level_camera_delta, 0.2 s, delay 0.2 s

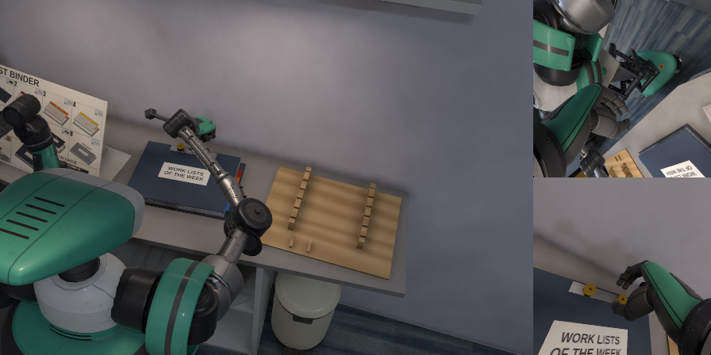R -158 1111 1032, 1 100 4, 41 -4 91, 33, tips 15 23 124, 24 70 125, 6 71 125, -10 40 66, -22 39 59. L -418 950 733, 51 82 26, 20 -41 89, 12, tips 15 -33 124, 21 -60 125, 4 -60 125, -12 -61 122, -27 -63 109. Base. Camera 2050, 4 77 63, 100 -5 0

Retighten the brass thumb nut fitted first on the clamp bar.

R469500505501414501501t500500500i500500500m500500500r500500499l500500500 L500500500500500500499t500500500i500500501m500500500r500499500l500500500 B500500500
